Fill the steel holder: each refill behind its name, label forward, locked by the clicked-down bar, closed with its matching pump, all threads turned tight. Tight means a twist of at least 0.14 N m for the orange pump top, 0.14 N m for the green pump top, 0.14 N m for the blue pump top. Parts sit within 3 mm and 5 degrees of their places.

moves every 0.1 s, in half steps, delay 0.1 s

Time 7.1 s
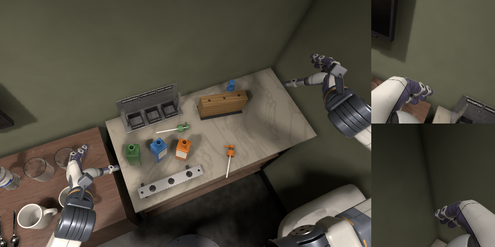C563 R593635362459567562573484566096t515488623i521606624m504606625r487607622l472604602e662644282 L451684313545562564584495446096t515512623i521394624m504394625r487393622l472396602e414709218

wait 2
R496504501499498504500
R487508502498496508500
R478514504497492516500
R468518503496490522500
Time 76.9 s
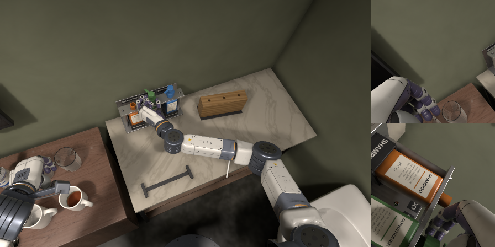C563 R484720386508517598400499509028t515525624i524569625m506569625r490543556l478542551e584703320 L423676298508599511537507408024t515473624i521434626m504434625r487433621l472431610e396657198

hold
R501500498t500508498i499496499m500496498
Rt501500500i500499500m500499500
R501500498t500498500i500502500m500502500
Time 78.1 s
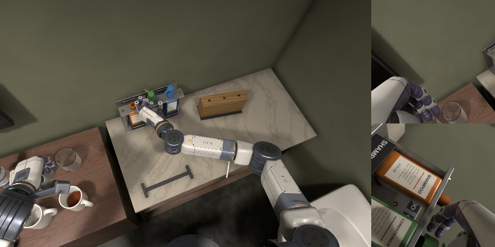C563 R485720385509517598400499509046t515517624i524577625m506577625r490540562l479539556e585704319 L423676298508599511537507408024t515473624i521434626m504434625r487433621l472431610e396657198

R520482454489502501500r500500502
R553492449474502505500r500500502l500500502e555490504
R587510453456504508500r500500502e587482501
R612524458443506508500r500500502
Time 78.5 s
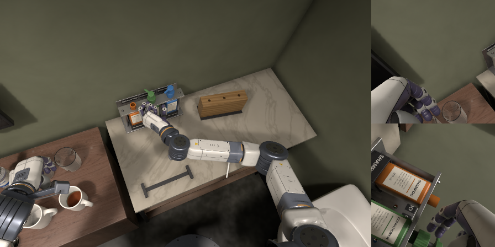C563 R491718376509529595400498510046t515517624i524577625m506577625r490540564l478540559e590703320 L423676298508599511537507408024t515473624i521434626m504434625r487433621l472431610e396657198

R621530458437506509500l501499501
R620532460436504510500
R621532463436504510500
R621534463436506510500
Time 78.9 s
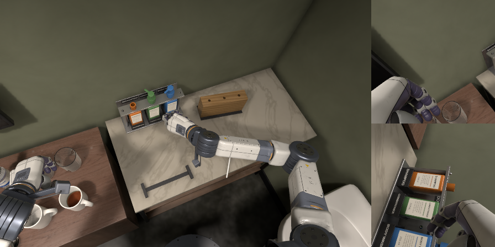C563 R514725367508565575401496514046t515517624i524577625m506577625r490540566l479539560e613698317 L423676298508599511537507408024t515473624i521434626m504434625r487433621l472431610e396657198

R621534463437506509500
R623534463436506510500
R621534465436506510500
R621536465436506510500
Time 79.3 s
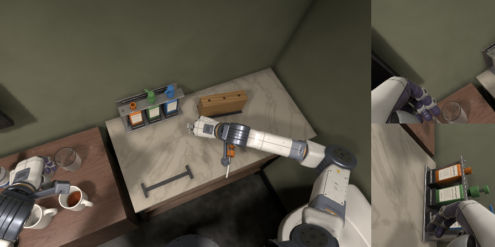C563 R538733358505591542402497519046t515517624i524577625m506577625r490540566l479539560e635687310 L423676298508599511537507408024t515473624i521434626m504434625r487433621l472431610e396657198

R623538465435506510500
R616536467438506511500
R608534472443504510500
R586526477456504508500
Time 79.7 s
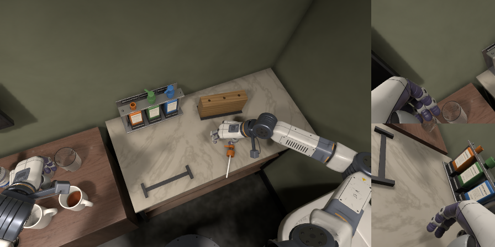C563 R561740349499600501403499523046t515517624i524577625m506577625r490540566l479539560e649676300 L423676298508599511537507408024t515473624i521434626m504434625r487433621l472431610e396657198

R558518486471502506500
R529508492485502502500
R511504497
R502500501498500499500
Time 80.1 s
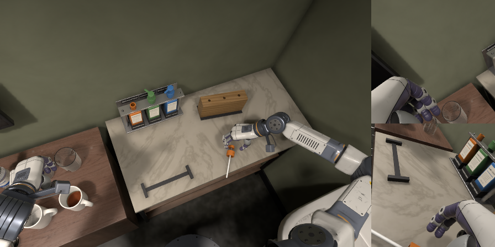C563 R572743346495598483403500524046t515517624i524577625m506577625r490540566l479539560e653673296 L423676298508599511537507408024t515473624i521434626m504434625r487433621l472431610e396657198

hold
hold
R498510499
R499522498499502498500
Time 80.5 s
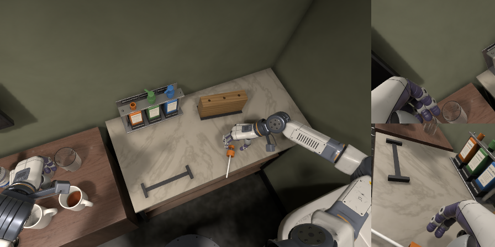C563 R572743346495598483403500524046t515517624i524577625m506577625r490540566l479539560e653673296 L423676298508599511537507408024t515473624i521434626m504434625r487433621l472431610e396657198

R498538493
R497548491499502496500
R497550491499500498500
R498544493
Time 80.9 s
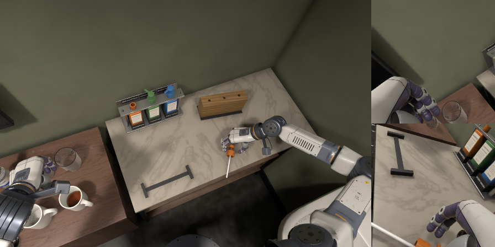C563 R571751344497598482403502525046t515517624i524577625m506577625r490540566l479539560e652676297 L423676298508599511537507408024t515473624i521434626m504434625r487433621l472431610e396657198

R500532494
R499520496
hold
hold
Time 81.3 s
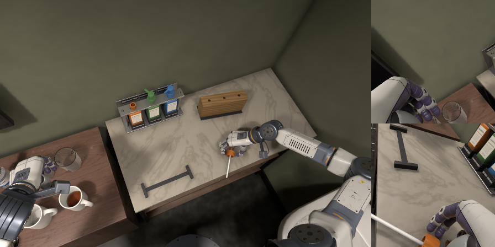C563 R571757343497598481403502525046t515517624i524577625m506577625r490540566l479539560e651679297 L423676298508599511537507408024t515473624i521434626m504434625r487433621l472431610e396657198

hold
Rt500506500i500494500m500494500
Rt500512500i500488500m500488500
Rt500512500i500488500m500488500
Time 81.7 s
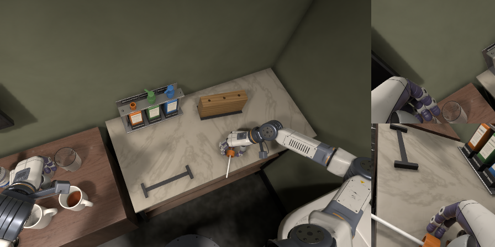C563 R571757343497598481403502525041t515519624i524574625m506575625r490540566l479539560e651679297 L423676298508599511537507408024t515473624i521434626m504434625r487433621l472431610e396657198

Rt500503500i500499500m500498500l500500499
Rt501508498i499499499m500498498r500500498l500500498
Rt502515496i499496498m500495497r500500497l500500497
Rt502516495i499493498m500493497
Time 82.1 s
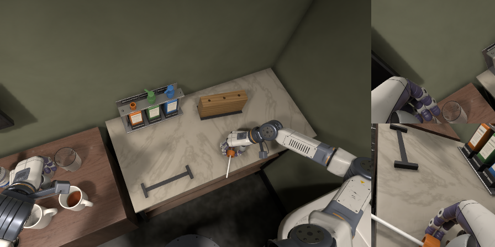C563 R571757343497598481403502525030t515525624i524570625m506570625r490540565l479539559e651679297 L423676298508599511537507408024t515473624i521434626m504434625r487433621l472431610e396657198

R500492500t501516496i499491498m500491497r500500497l501500497
R498480499t501515496r500500497e503484503
R486460504507500498500l501501498
R466442511516502496500r500500497l500500498
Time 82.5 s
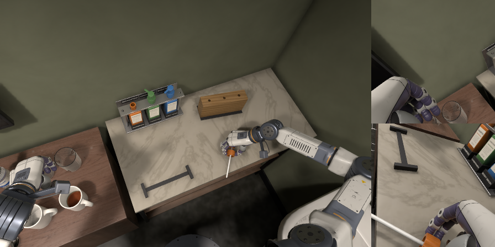C563 R571754343497598482403502525028t515526624i524569625m506569625r490540561l479539556e651678297 L423676298508599511537507408024t515473624i521434626m504434625r487433621l472431610e396657198

R432432518528502491500
R405428524539502489500r500501497l500500498
R389428530544500486500
R387428531546502486500
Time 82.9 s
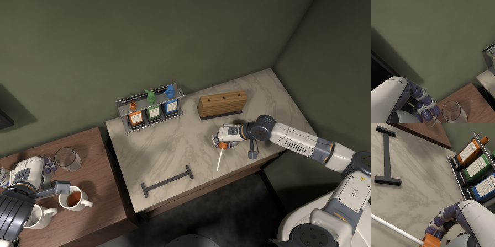C563 R557741348503600502404503526028t515526624i524569625m506569625r490540559l479539553e649676301 L423676298508599511537507408024t515473624i521434626m504434625r487433621l472431610e396657198

R388428532548502487500t500515496r499501498l500501498
R390428532548502487500
R390428532548502487500
R390430532548502487500t501515496r500502499l500501499
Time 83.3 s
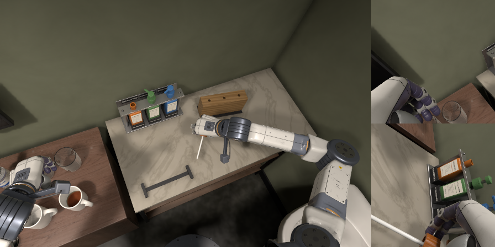C563 R535727356513594533404503528028t515526624i524569625m506569625r490541557l478541551e634682313 L423676298508599511537507408024t515473624i521434626m504434625r487433621l472431610e396657198

R388432532548502485500
R388432532548502485500
R388432532548502487500e368488544
R388432532548500487500
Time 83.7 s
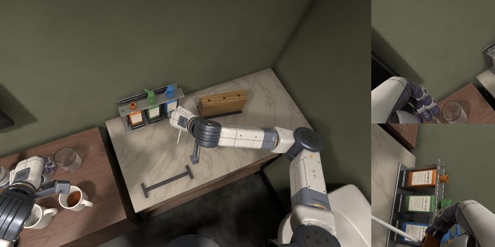C563 R513712363522577560405503531028t514526624i524569625m506569625r490543556l478541551e610685324 L423676298508599511537507408024t515473624i521434626m504434625r487433621l472431610e396657198

R388434534548500485500
R390436532546502484500
R390436534546502484500
R390438534548502485500
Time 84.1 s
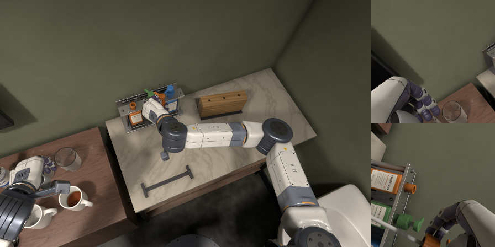C563 R491698371529551581406502533028t514526624i524569625m506569625r490543556l478541551e585680330 L423676298508599511537507408024t515473624i521434626m504434625r487433621l472431610e396657198

R394454535546500486500
R399472533541500487500e397480480
R423492527530500490500e420484481
R451500519519498493500
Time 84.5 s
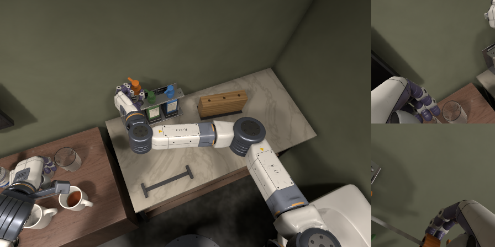C563 R470688377534523591406500535028t514526624i524569625m506569625r490543556l478541551e561675328 L423676298508599511537507408024t515473624i521434626m504434625r487433621l472431610e396657198

R478506512509498497500
hold
hold
hold
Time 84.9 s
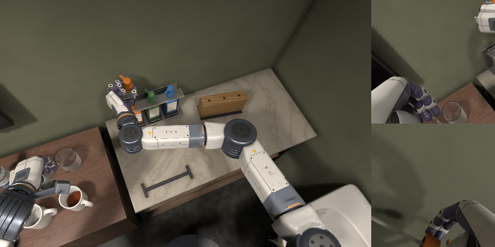C563 R466688379534517593406500534028t514526624i524569625m506569625r490543556l478541551e554674326 L423676298508599511537507408024t515473624i521434626m504434625r487433621l472431610e396657198

hold
hold
R502504501498496501500
R504508499495494503500
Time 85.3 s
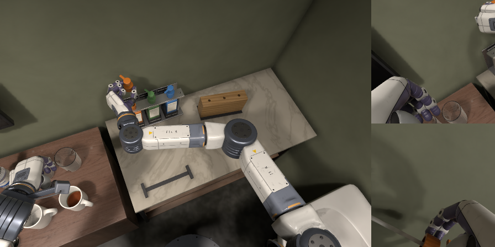C563 R466688379533517593406500534028t514526624i524569625m506569625r490543556l478541551e555674326 L423676298508599511537507408024t515473624i521434626m504434625r487433621l472431610e396657198

R504510499493492504500
R502512499495492503500
R500514500498494501500
R502518501
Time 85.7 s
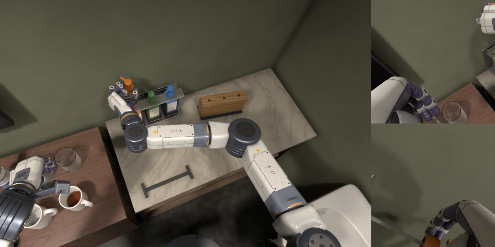C563 R466690379528521594404499528028t514526624i524569625m506569625r490543556l478541551e558675327 L423676298508599511537507408024t515473624i521434626m504434625r487433621l472431610e396657198

R499530502
R500548500
R500568500
R500582500
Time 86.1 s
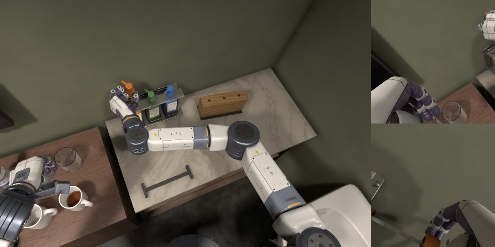C563 R466698379527521594404499528028t514526624i524569625m506569625r490543556l478541551e558679326 L423676298508599511537507408024t515473624i521434626m504434625r487433621l472431610e396657198

R500582500e496536486
R500574500e495526488
R500554500e499522489
R500536500e497518491
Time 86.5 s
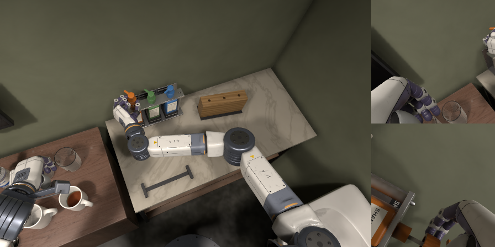C563 R466713380528521594404499528028t515526624i524569625m506569625r490543556l478541551e557686324 L423676298508599511537507408024t515473624i521434626m504434625r487433621l472431610e396657198

R498516499e499508496
hold
hold
hold
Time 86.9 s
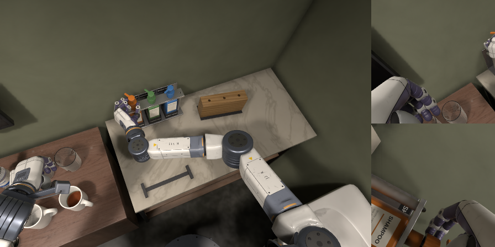C563 R466717379527521594404499528028t514526624i524569625m506569625r490543556l478541551e557688322 L423676298508599511537507408024t515473624i521434626m504434625r487433621l472431610e396657198

hold
R502500501498500501500
R500502500
R500506500
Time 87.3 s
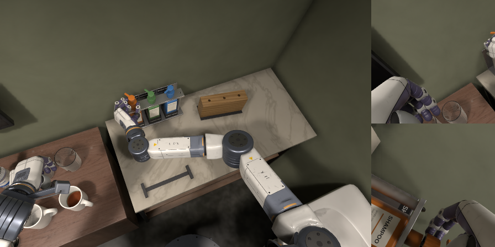C563 R466716380527522594404499528028t514526624i524569625m506569625r490543556l478541551e557688323 L423676298508599511537507408024t515473624i521434626m504434625r487433621l472431610e396657198

R501510498
R501514498t502515496
R500516500
R500514500
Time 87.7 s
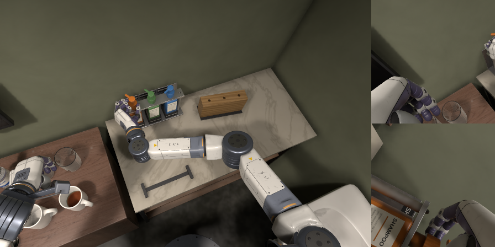C563 R466719379527522594404499528028t515526624i524569625m506569625r490543556l478541551e557689322 L423676298508599511537507408024t515473624i521434626m504434625r487433621l472431610e396657198

R500510500
hold
hold
hold
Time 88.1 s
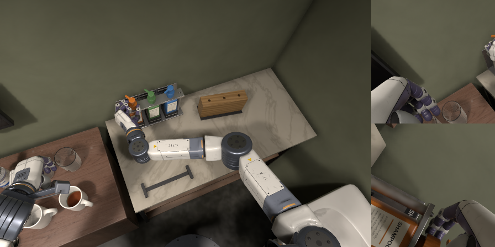C563 R466720379527522594404499528028t515526624i524569625m506569625r490543556l478541551e557690322 L423676298508599511537507408024t515473624i521434626m504434625r487433621l472431610e396657198

R500500500t501508499i500496500m500495499
Rt501500500i500499500m500499500
Rt500498500i500502500m500502500
Rt500496500i500504500m500504500
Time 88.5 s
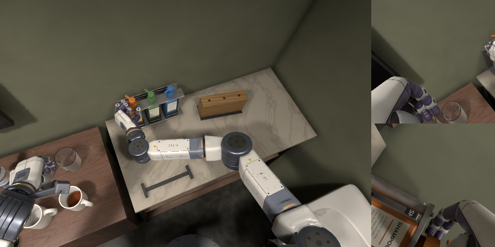C563 R466720379527522594404499528030t515525624i524570625m506570626r490543556l478541551e557690322 L423676298508599511537507408024t515473624i521434626m504434625r487433621l472431610e396657198

Rt500493500i500507500m500507500r500499502l500499501
Ri500507500m500506500r500497503l501498505
Ri500503500m500503500r500498506l500499504
R501500498r500499504l500499503
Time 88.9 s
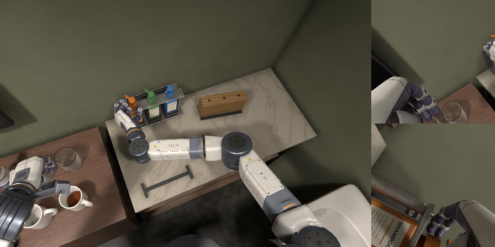C563 R466720379527522594404499528044t515518624i524577625m506577625r490541558l478540553e557690322 L423676298508599511537507408024t515473624i521434626m504434625r487433621l472431610e396657198

R498496493l500499504
R494490486r500500502l501499504
R490480472r500500502l501500504
R486470463r500500502l501500502
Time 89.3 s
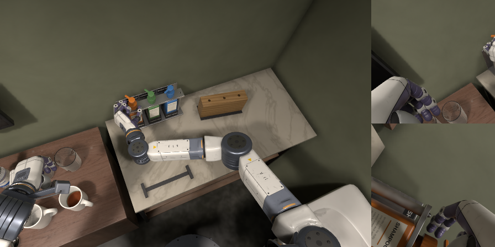C563 R466719377527522594404499528045t515517624i524576625m506577625r490541562l478539558e556690322 L423676298508599511537507408024t515473624i521434626m504434625r487433621l472431610e396657198

R488464469r500500502
R492466483r500500502
R499478496r500500502
R500492500
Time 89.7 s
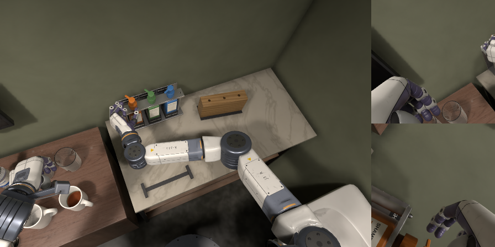C563 R464712372527522594404499528045t515517624i524576625m506577625r490540565l479539559e555688322 L423676298508599511537507408024t515473624i521434626m504434625r487433621l472431610e396657198

hold
hold
hold
Rt502501500i500502500
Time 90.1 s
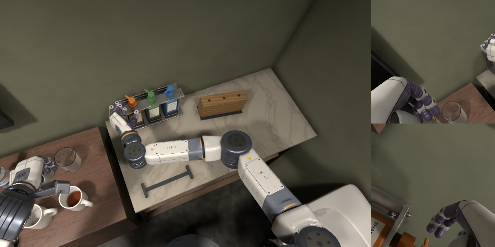C563 R464712372527522594404499528045t515517624i524576625m506577625r490540566l479539559e555688322 L423676298508599511537507408024t515473624i521434626m504434625r487433621l472431610e396657198

Rt524512500i500512500m500509502r500500502l500500501
Rt547534489i502539492m500534501r499502525l500498509
Rt552555472i502553482m499555492r495537552l494515536
Rt529566457i502552473m498559481r492590540l485554542
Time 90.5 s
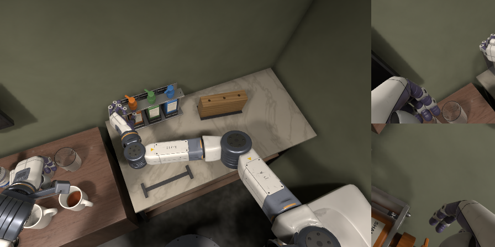C563 R464712372527522594404499528049t549535621i525601623m506597628r490539579l479537565e555688322 L423676298508599511537507408024t515473624i521434626m504434625r487433621l472431610e396657198

Rt495560457m498545475r494597511l480579520
Rt484537472l484570492
Rt494513489i500502498l492533485
Rt503494504i495483515m499487510r500500499l497508493
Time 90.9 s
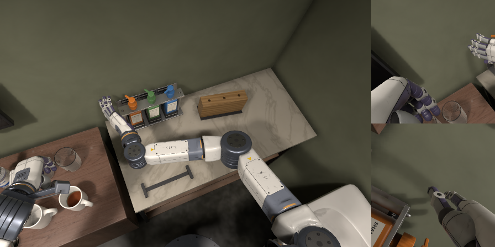C563 R464712372527522594404499528030t559602575i526642599m504652604r483637605l459616592e555688322 L423676298508599511537507408024t515473624i521434626m504434625r487433621l472431610e396657198

Rt498480513i490451529m499443523r501469515l500485509
Rt484468514i491422526m500403499r504420505l510449512
Rt469458505i496424511m502409465r507408466l519425486
Rt467462495i500453500m503447450r506435449l517438461
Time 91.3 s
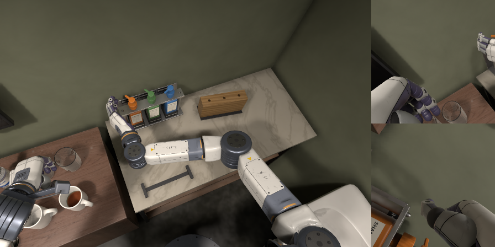C563 R464712372527522594404499528000t551579589i516584629m503575619r485583618l463586604e555688322 L423676298508599511537507408024t515473624i521434626m504434625r487433621l472431610e396657198

Rt476473492i500482497r503477461l513471459
Rt489487496i500496499l505496481
Rt496497497i500498499m500499496r500500495l501500494
R500500500498500501500t498498499i500497499r500501495l500500497
